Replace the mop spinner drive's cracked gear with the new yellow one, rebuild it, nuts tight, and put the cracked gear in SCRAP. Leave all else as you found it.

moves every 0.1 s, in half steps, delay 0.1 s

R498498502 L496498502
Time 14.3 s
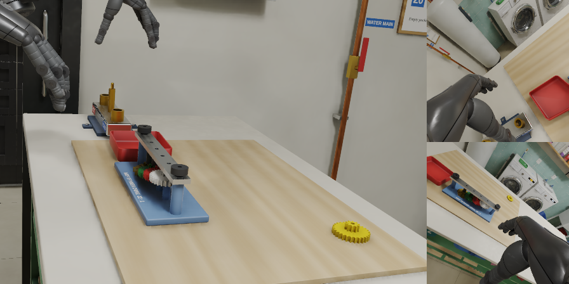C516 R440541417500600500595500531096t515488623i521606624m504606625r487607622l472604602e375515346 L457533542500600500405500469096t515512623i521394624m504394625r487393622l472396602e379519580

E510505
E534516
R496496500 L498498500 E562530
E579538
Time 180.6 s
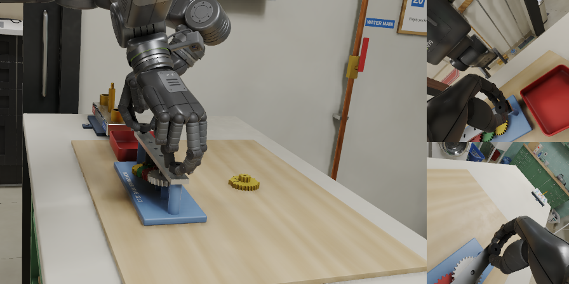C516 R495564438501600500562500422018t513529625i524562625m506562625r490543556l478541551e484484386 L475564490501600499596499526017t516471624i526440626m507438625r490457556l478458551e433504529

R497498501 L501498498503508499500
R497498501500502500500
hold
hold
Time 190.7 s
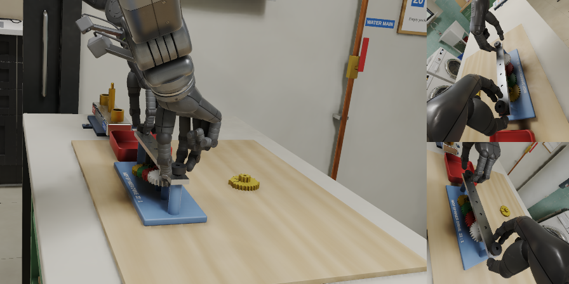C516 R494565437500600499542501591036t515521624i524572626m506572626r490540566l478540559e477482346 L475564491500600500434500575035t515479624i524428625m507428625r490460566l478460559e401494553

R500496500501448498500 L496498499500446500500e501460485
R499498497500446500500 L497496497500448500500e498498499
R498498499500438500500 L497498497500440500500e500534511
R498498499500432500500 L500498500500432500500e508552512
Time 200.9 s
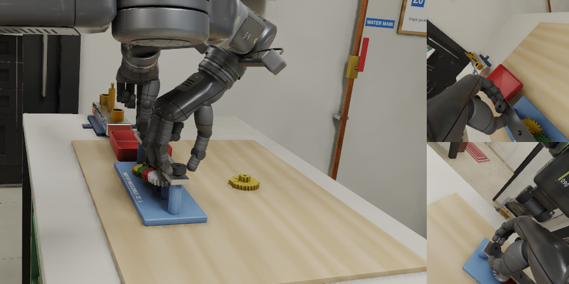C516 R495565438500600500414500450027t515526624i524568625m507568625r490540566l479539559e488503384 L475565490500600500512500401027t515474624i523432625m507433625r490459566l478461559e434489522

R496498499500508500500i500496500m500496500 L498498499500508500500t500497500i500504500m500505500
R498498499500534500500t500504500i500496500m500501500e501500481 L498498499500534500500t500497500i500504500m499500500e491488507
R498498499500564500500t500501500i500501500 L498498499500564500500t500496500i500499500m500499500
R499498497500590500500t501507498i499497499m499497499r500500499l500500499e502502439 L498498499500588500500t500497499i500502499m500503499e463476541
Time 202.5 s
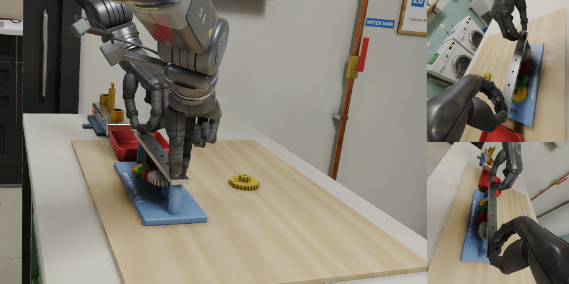C516 R495565437500600500510500600018t515531624i524563625m507565625r490541557l479541552e478489343 L475565490500600501413500550018t516469624i524437625m507436625r491459558l479459553e402482549

R498498499500554500500t500514496m499492497l500501499e496484505 L501498503500554500500t499488497i499506499m499509497e494578528
R497500501500560500500t500513496r499501499e505524491 L499498502500560500500t499486495i499507498m499510496e501584524
R500498500500564500500i499495499r499501499e512544496 L499498502500564500500t499483495r500498499
R500498500500576500500t502514496e519556505 L501498503500574500500t499481493i498509497m500512495
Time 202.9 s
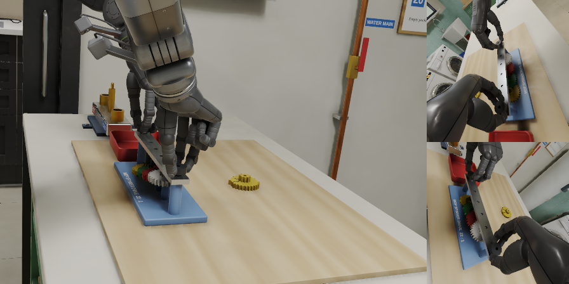C516 R494565438500600500548500588018t514531624i524563625m506565625r490542556l478542551e477485344 L475565490500600500439500580018t516470624i524437625m506436625r490459556l478458551e401495554

R500498500500590500500t502516495i498493498m500490496 L501498503500588500500
R500498500500604500500t501513496i499495498m500492497 L502498501500602500500
R500498500501612498500t501515496i499493498m500491497r500501500 L502498501500612500500e579528451
R500498500501616498500t502517495m499490496 L500498500500616500500
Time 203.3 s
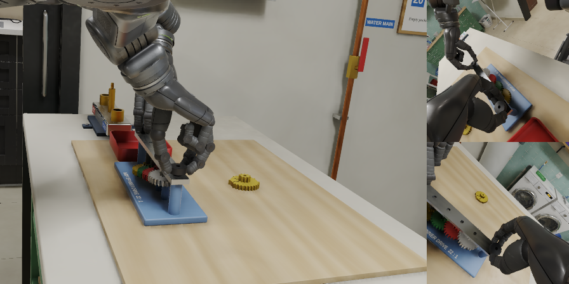C516 R494565438500600500591500541018t514531624i524563625m507565625r490543556l478542551e482493350 L475565491500600500499500600018t516470624i523438625m507436625r490457556l478458551e409505551

R501498498500616500500t502519493i498492497m499489495e520492617 L501498498500616500500e587508430
R499498497500614500500e511494611 L499498497502616501500e580494426
R499498497498614499500e504496602 L500496496502614501500
R499498497497606501500t502519494i499493498e497490587 L500496496504606501500
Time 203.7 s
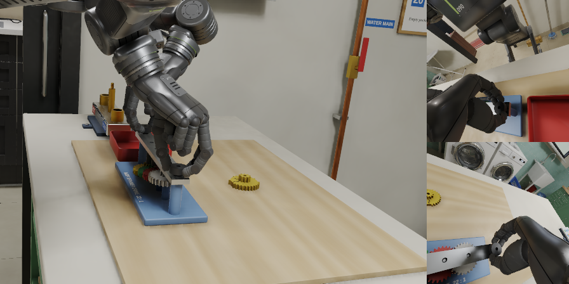C516 R495565438500600501592500461018t514531624i523563625m506564625r490543556l478542551e486492372 L476565491501600499573500569018t515470624i523438625m507437625r490457556l478458551e426507538

R499496497500592500500t502517495i499494498m500491496e489476573 L498496495504592501500
R497496497500562500500t502519494i499493498m500489496e489476545 L498496495502564501500
R496496499500530500500t502516495i499494498m500491496 L498496495502532501500
Rt502512497i499495499m500492497
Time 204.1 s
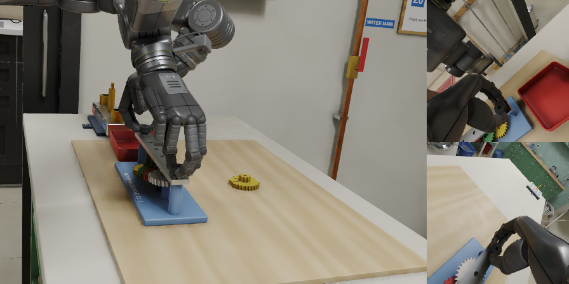C516 R495565438500600500557500418018t514531624i524563625m507565625r490543556l478542551e485488387 L476565491500600499598500520018t515470624i523438625m507437625r490457556l478458551e434506527

hold
Rt502514496i499494498m499490496
Rt501509498i499496499m499494498 Lt500486496i499505498m499508497
R497498497500498500500t500502499i500499499m500498499 L499496497503498499500t500496499i500501499m500502499
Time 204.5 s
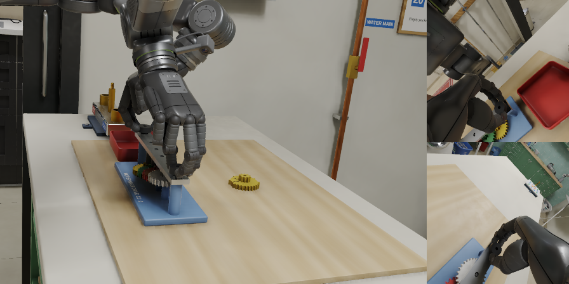C516 R495565438500600500556500417018t514531624i524563625m506565625r490543556l478542551e485488387 L476565491500600499598501518018t515470624i523438625m507437625r490457556l478458551e435506526

R497498497500496500500t500499500i500501500m501501500 L499496497503496499500t500501500i500499500m500499500
R497496497500492500500t500499500i500501500m501501500 L499496497503492499500t500501500i500499500m500499500
R497496497500482500500t500498500i500502500m500502500 L499498497500482500500t500502500i500498500m500499500
R497498497500458500500t499498500i500502500m500503500 L498498499500458500500t500502500i500498500m500498500e487500518
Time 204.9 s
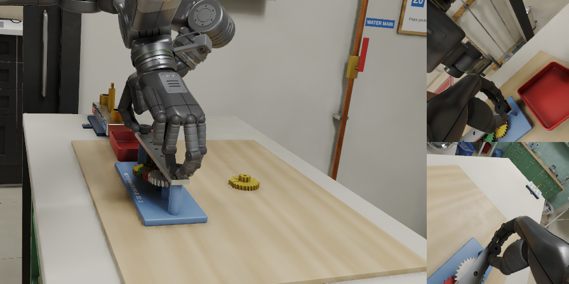C516 R495565438500600500560500420022t515529624i524565625m507567625r490543556l478542551e485488387 L476565490500600500597500522022t515472624i524436625m506435626r490457556l478458551e435506526

R499500497500432500500t500494500i500506500m500505500r500499502l500499501 L498498499500432500500t500506500i500493500m500493500r500501502l500501501
R499498497501410498500t500494500m500504500r500498503l500498504 L497498501502408501500r500502504l500502504e458502553
R498498499500396500500m499502500r500498507l501498506e496482421 L497500501500396500500l500501503
R498496499500388500500r500500504l501499503 L497496501501388498500r500501506l501501505
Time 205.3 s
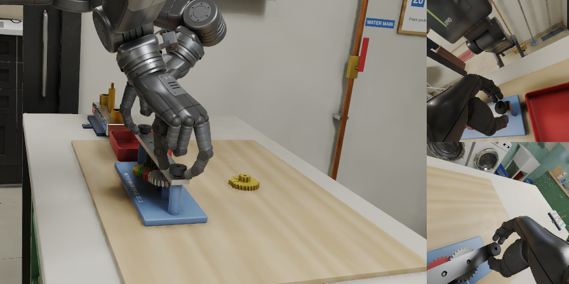C516 R495565438500600500592500460033t514523624i524571625m507572625r490542558l478541553e485485379 L476565490500600500573500568033t515478624i524430625m506429626r490459558l478460553e430506533

R498496499500386500500t501499500r500499503l500500502e488496392 L497496501501384498500e419492572
R497498497500388500500r500500502l500500502 L496498499500386500500i500499500r500500504l500500503
R499498497500388500500e477506393 L498498499498388499500l500500502e419476555
R500498496502394501500r500500502 L498498499499396497500r500500502l500500502
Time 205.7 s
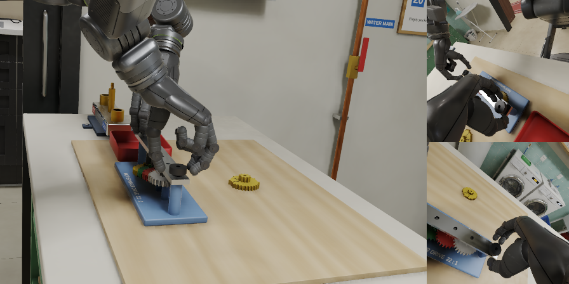C516 R494565438500600499592500539035t515522624i524571625m506572625r490541563l478540557e482484359 L476565491499600501501499600035t515478624i524429625m506428626r490459564l478460557e414505547

R501498498502404501500r500500502l500500501e476496435 L498496499501404498500
R501498498502420501500l500500501 L496496499499420497500r500500502
R502498501502436501500e485470494 L499496497498436499500l501501501e477446504
R503498499500444500500r500499501 L498498499500444500500e492434488
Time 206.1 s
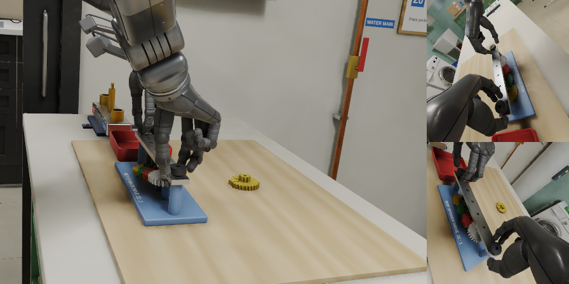C516 R494565437500600499550501587035t515522624i524571625m506572625r490541565l478540558e478484345 L476565491500600500442500581035t515479624i524428625m506428626r490459566l478460559e402497554

R503496499501448498500e500506496 L498498499500446500500
R500496500501448498500l501499501 L496498499500448500500e501462487
R499498497500446500500 L497498497500446500500e497498501
R498498499500440500500 L497498497500440500500e501532509
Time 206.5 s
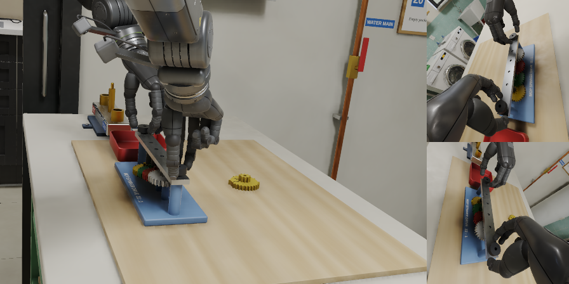C516 R495565437501600499515500599035t515522624i524571625m506572625r490540566l478539559e477484344 L475565490500600500416500554035t515479624i524428625m506428626r490459566l479461560e401486551

R498498499502432501500 L498498499500432500500e506552513
R498498499500422500500 L499498502500422500500
R498498499500412500500 L502498501501412498500
R497500501500402500500 L501496498501400498500e566496461
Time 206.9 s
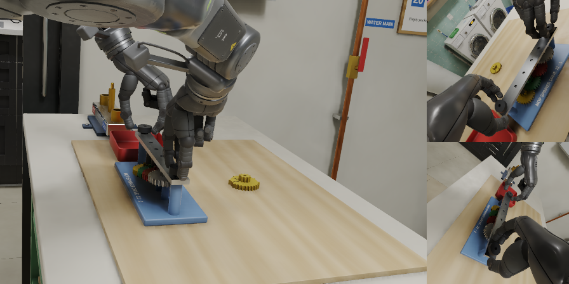C516 R495565437501600499465501594035t515522624i524572625m506572625r490540566l479539559e481496344 L475565491499600500400499506035t515479624i524428625m506428626r490459566l479461560e403493552

R498500499500392500500 L501496498501392498500
R498498499500388500500e528516596 L501498498502388501500e590492432
R497498501500386500500 L499498497502386501500e588488422
R497498501498384499500e514504608 L496498499502384501500
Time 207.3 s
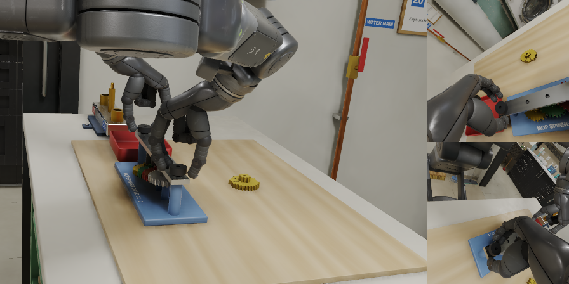C516 R495565437500600501410500544035t515522624i524572625m506572625r490540566l479539559e486503359 L476565490500600499424500435035t515479624i524428625m506428626r490459566l479461560e418493543

R498498499499386497500 L496498499502386501500e568498423
R497494501499394497500 L496496499499394502500e554486426
R498500499497406497500 L496500499499406502500e540478434
R498498499497432497500 L498496499500432500500
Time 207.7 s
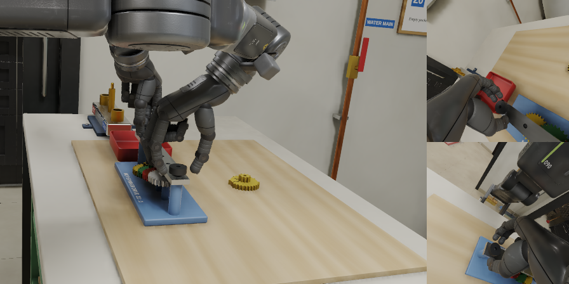C516 R495565438499600501405500468035t515522624i524572625m506572625r490540566l479539559e488504378 L476565490500600500491500400035t515479624i524428625m506428626r490459566l479461560e432491528

R498500499498466499500 L498498499502466501500
hold
hold
hold
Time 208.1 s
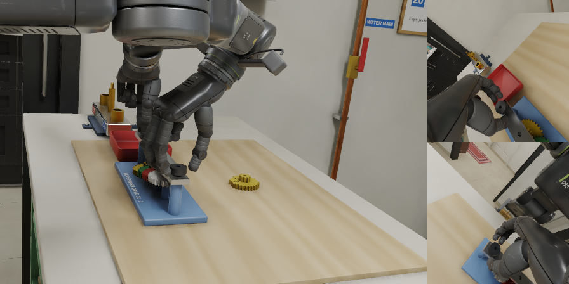C516 R495565438500600500415500448035t515522624i524572625m506572625r490540566l479539559e488503385 L476565490500600500514500401035t515479624i524428625m506428626r490459566l479461560e435490522

R499498497499502497500t500505500i500496500m500495500 L498500499498502499500t500496500i500503500m500506499
R499498497501504498500 L498500499498504499500
R498498499500504500500i500496500m500495500 L498498499500504500500i500503501e500490496
R498498499500504500500t500504500i500496500m500495500 L498498499500504500500t500497500i500503500m500505500e499480491
Rt500503500i500496500m500495500 Lt499497500i500504500e500480489
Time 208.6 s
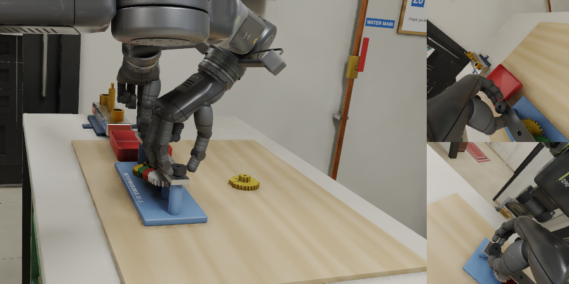C516 R495565438500600500414500449026t515526624i524568625m506567625r490540566l479539559e488503384 L476565490500600500512500401028t516475624i524431625m506433625r490459566l479461560e434489522

R498498499500504500500t500503500i500496500m500499500 L498498499500504500500i500505500m500504500
R498498499500504500500t500504500i500496500 Lt500497500i500504500m500499500
R500498500500508500500t500499500i500498500 L498498499500508500500t500496500i500505500m500499500
R498500499500534500500t500507498i499497499m500494498r500500499l500500499 L498498499501534498500t500498499i500502499m500502499e488482508
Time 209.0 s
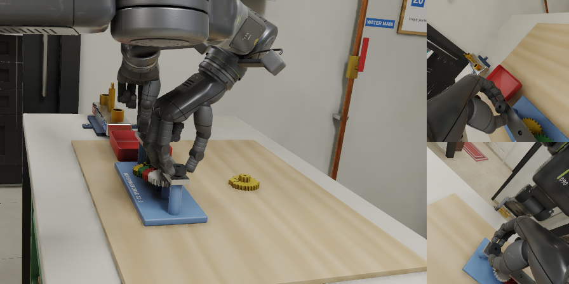C516 R495565437500600500412500452021t515528624i524564625m506566626r490540566l479539559e488503384 L476565490500600500509500400022t515473624i524435626m506436625r490459566l479461560e434486521

R498500499501564498500t501514496i499494498m500490497r500500497l500500497e502500460 L498498499501564498500t501491497i499505498m500506498r500500498l500499498
R498498499501588498500t501515496i498493498l501500497 L497498501500588500500t501489497i499506498m500507498r500500497l501500497e464492548
R498498499502604501500t502516495i499492497m500490496r500500497l501501497 L497496501500604500500t501488497i499507498
R498498499502612501500t502518494i498491497m499489495r500500497l501501498e493500405 L497498501500612500500t500487497i499508498m499506498r500500497l501500497
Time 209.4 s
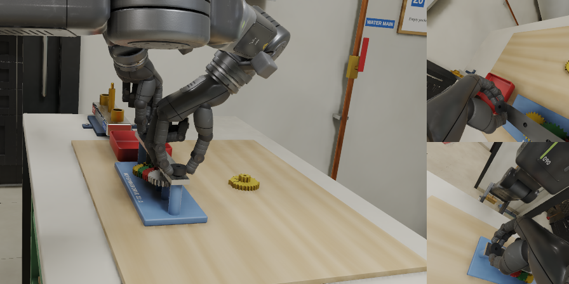C516 R495565437501600500401501489019t515530624i524563625m506564626r490540564l479539557e488503376 L476565490500600500470500404020t516471624i524436625m506437625r490459565l479461558e430483526

R498498499501614498500t502519493l501501498 L498498499500614500500t500485496i499508498m499507498r500500497
R498498499501616498500r500500497l500500498e477486397 L496498499500614500500t500483495i499509497m500508497l500500497e417500577
R500498500503614499500t502518494l500500498 L496498500500614500500t501481494i498510497r500500497l500500498
R500498500503608499500r500501497l500500498e469470420 L496498500500610500500l500500498e420502557
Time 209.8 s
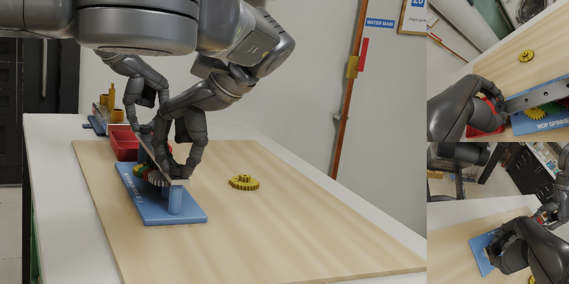C516 R495565437501600499423501564018t515531624i524563625m505564625r490540561l479540554e486502356 L476565490500600500411500455018t515470624i524436625m506437625r490460561l479461555e416483541

R500496500503600499500 L496498500498600499500m499509496r500499497l500499498
R500496500503584499500r500501498l500501498e474450460 L497498501497584501500t501483494
R500496500502568501500 L497498501497568501500
R500496500500560500500r500501498 L497498501500558500500i499512496r499499498l500499499
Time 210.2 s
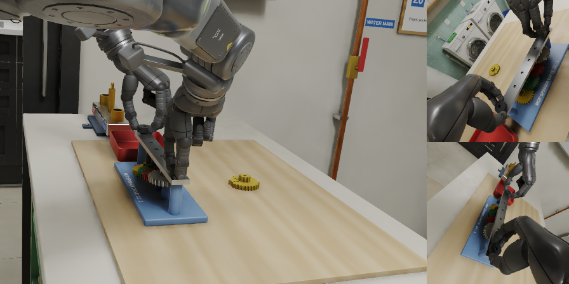C516 R495565437501600500483501599018t515531624i524563625m505564625r490541558l479540552e480495343 L475565490500600500403500525018t515469624i523436625m506437625r491459558l479460552e403483549

R498498499500556500500e486436514 L499498502500554500500e495512507
R498498499500554500500e489444517 L500498500500552500500e495546519
R496498499500554500500r499502499l500501500e495478507 L500498500497552501500e494576528
R496498499500558500500e504520495 L500498500499558502500e498592523
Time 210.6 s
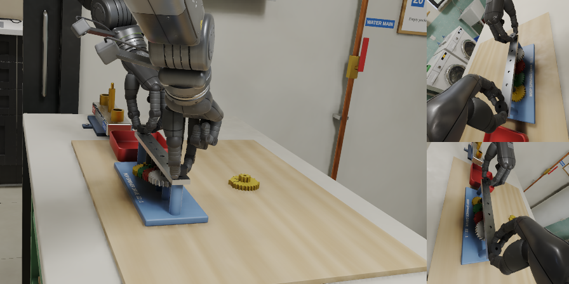C516 R495565437500600500523500597018t515531624i524563625m505564625r490542556l478541551e477483344 L476565490501600501421500561018t516470624i524436625m505438625r490458557l478459551e402485551

R498498499500562500500e512548492 L497496501499564502500
R498498499500574500500e519558501 L497498501499574502500
R498498499500590500500 L498498499499586502500t499483495r500499499l500499499
R498498499500602500500 L498498499500600500500
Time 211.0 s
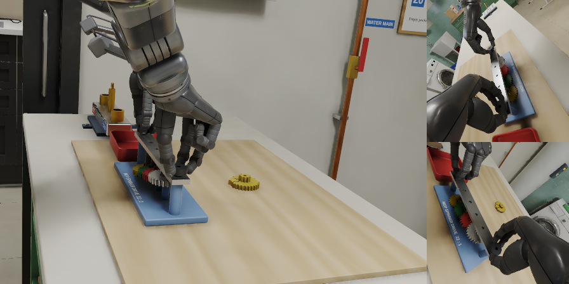C516 R495565437500600500563500578017t515531624i524563625m505564625r490543556l478542551e479490344 L476565491500600500456500590018t516470623i524436625m505438625r490458557l478459551e403500553

R500498500498610499500 L498498499499610502500
R500498500500614500500 L500498500499614502500e585522440
R498498499500618500500e520494621 L500498500501616503500
R498498499498616499500e512492614 L498496499501616503500
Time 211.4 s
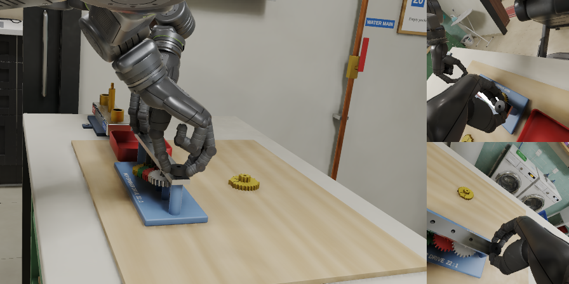C516 R495565438500600500599500513018t515531624i524563625m505564625r490543556l478542551e485493360 L476565491501600500528500596018t515469624i524436625m505437625r490457556l478458551e417508545

R498498499498614499500e506500603 L498496499501614503500e572490423
R498498499498606499500e498492585 L497498497501606503500
R498498499500592500500e489474573 L497496497502594501500
R498496499500566500500 L497496497500566500500e528484459
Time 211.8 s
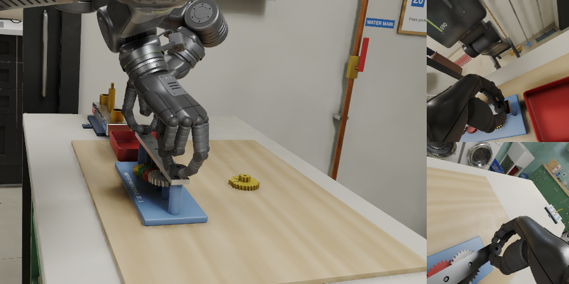C516 R495565438500600500578500437018t515531624i524563625m505563625r490543556l478542551e486492381 L476565491500600500588500547018t514470624i524437625m505437625r490457556l478458551e432506531

R498496499501532498500e495492524 L496496499500532500500
hold
R498496499500500500500
hold
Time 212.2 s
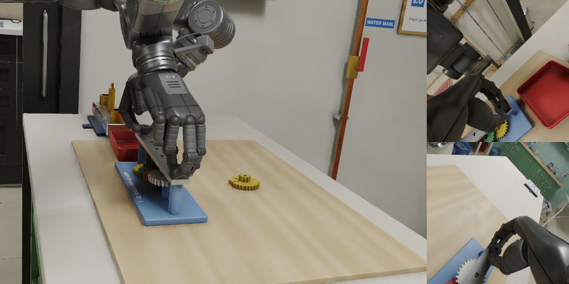C516 R495565438501600500556500417018t515531624i524563625m505564625r490543556l478542551e485489387 L476565491500600500598500518018t514470624i524437625m505438625r490457556l478458551e435504526

Rt500514496i499493498m501492497 Lt501486496i498507498m501506498
Rt500505499i500498499m500497499 L498496499t500495499i499503499m500502499
R496496499500496500500t500499500i500501500m500501500 L500496500500496500500t500501500i500499500m500499500
R496498499500492500500t500499500i500502500 L500496500500492500500t500501500
R496498499500484500500t500499500i500502500m500502500 L498498499500484500500t500502500i500499500m500499500
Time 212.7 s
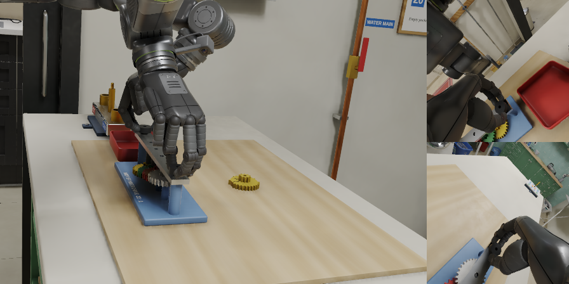C516 R495565438500600500557500418020t515529624i524564625m505565625r490543556l478542551e485489387 L476565491500600500598500519020t514471624i524436625m506436625r490457556l478458551e435504526

R498498499500460500500t500498500i500502500m500502500 L498498499500460500500t500502500i500498500m500498500
R498498499500434500500t500494500i499506500m500506500r500499501l500499501 L497498501500434500500t500506500i500494500m500494500r500501501l500501501
R498498499500412500500t500494500r500499502l500500503e498478444 L497498501500412500500i500494500m500494500r500503503l501503503e460504553
R496498499500398500500m501504500r500498506l500499504 L496498500500398500500t501504500r500502506l500501504
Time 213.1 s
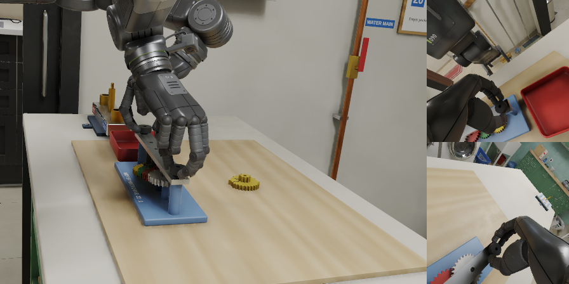C516 R495565438500600500577500436026t515527624i524567625m505568625r490543556l478542551e485487383 L476565491500600500589500545026t514474624i524433625m506433625r490458556l478458551e432505530

R497496497500390500500i500502500r500499504l501498506e493486407 L496498499500390500500l501502504e432498572
R497496497500386500500r501497504 L498496499501386498500r500500503l501501505
R499498497500386500500r500498504l501500502e483502388 L498496499501386498500m501499500r500500502e417482565
R499498497500388500500r500499503l500500502 L498498499499386497500r500500502l500500503
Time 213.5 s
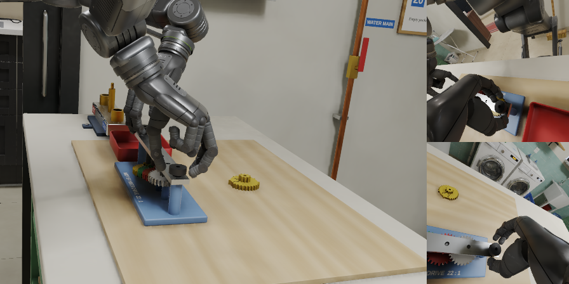C516 R495565438500600499600500507034t515522624i523571625m506572625r490541561l478540557e484484365 L476565491500600501534499594034t515478624i524428625m506429625r490460562l479461556e419505544

R499498497502394501500e474504411 L496498499498394499500r500500502e427466545
R499498497502402501500r500501501 L496498499498402499500r500500502l500500502
R501498498502418501500r500501501 L498498499499418497500r500500502e459448512
R503498499502434501500r500501501l501499501e485472490 L496498499499436497500r500500502
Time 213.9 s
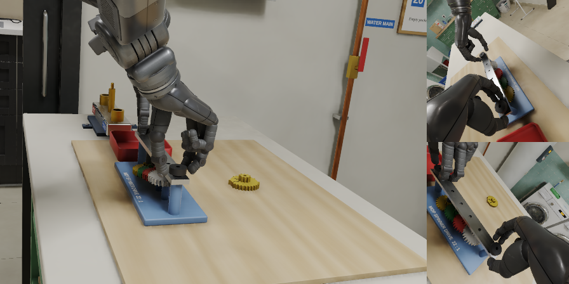C516 R494565437500600499567501574035t515522624i523572625m506572625r490540564l478540559e479485347 L476565491500600501459499591035t515478624i524428625m507428625r490460564l478461559e405498553

R503498499500442500500r500500501 L498498499500444500500e490432488
R502496501501448498500r500500501e499500497 L498498499500446500500
R500498500501450498500e508544479 L498498499500448500500
R501498498500450500500e513570473 L497498497499448502500e505462482
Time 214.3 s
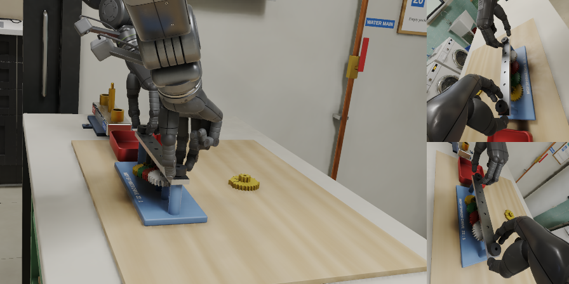C516 R495565438501600499529501596035t515522624i523572625m506572625r490540566l479539560e477481346 L476565491500600500425500566035t515478624i524428625m507428625r490460566l479461560e402485550

R499498497500444500500e515586478 L498498495499444502500e500512504
R498498499500438500500e514584490 L498498499500438500500e502544516
R498500499500430500500 L499498502501430498500e513548511
R500498500500416500500 L499496502501416498500e531538497
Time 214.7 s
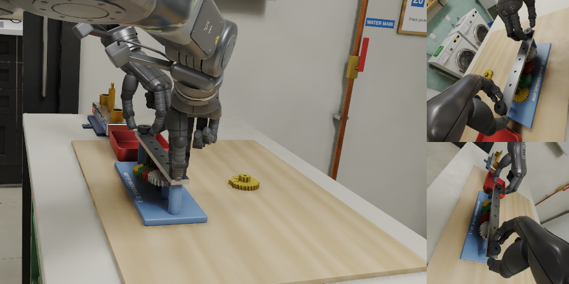C516 R495565437500600499491501600035t515522624i523572625m506572625r490540566l479539560e480497342 L475565490499600500405499532035t515478624i524428625m507428625r490460566l479461560e402484550

R497498501500402500500 L500496500501402498500
R497498501500392500500 L501496498501392498500
R498498499500388500500e528518594 L501498496500388500500e587496435
R498498499500386500500 L499500497500386500500
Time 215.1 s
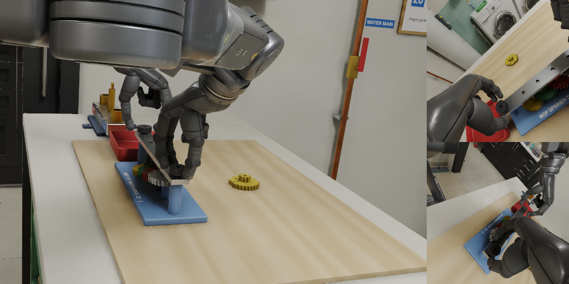C516 R495565438500600500431501572035t515522624i523572625m506572625r490540566l479539560e485506353 L476565491500600500406500466035t515478624i524428625m507428625r490460566l479461560e412489546

R498498499498386499500e516498604 L496498499502386501500e579494423
R497500501498388499500e509488604 L496498499501388503500e569498426
R497496501499392497500 L498496499502392501500
R498498499499404497500 L496498499500404500500e541500443
